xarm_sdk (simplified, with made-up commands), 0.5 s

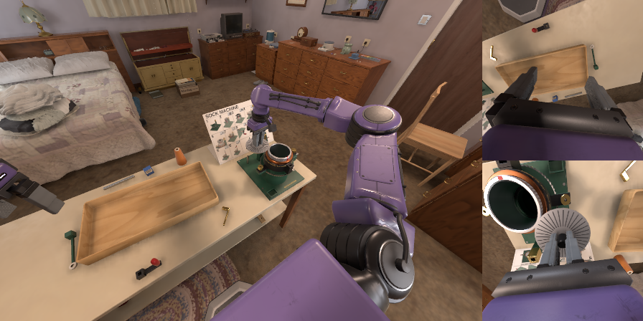R 552 -401 1010, 0 0 -100, -7 100 0, 17. L 509 268 1150, 0 0 -100, 45 89 0, 94. Base. Head -32 47. Camera 118 -42 1484, 58 -36 -73, -53 -85 0
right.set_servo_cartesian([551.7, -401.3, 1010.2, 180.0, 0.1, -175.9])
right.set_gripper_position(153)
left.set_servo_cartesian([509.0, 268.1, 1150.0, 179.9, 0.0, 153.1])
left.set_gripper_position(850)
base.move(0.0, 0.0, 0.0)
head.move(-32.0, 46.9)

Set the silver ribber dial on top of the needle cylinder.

right.set_servo_cartesian([499.8, -492.3, 1006.4, 180.3, 0.1, -178.9])
right.set_gripper_position(0)
left.set_servo_cartesian([508.7, 268.0, 1150.1, 179.9, 0.0, 153.1])
base.move(0.1, 0.0, 0.0)
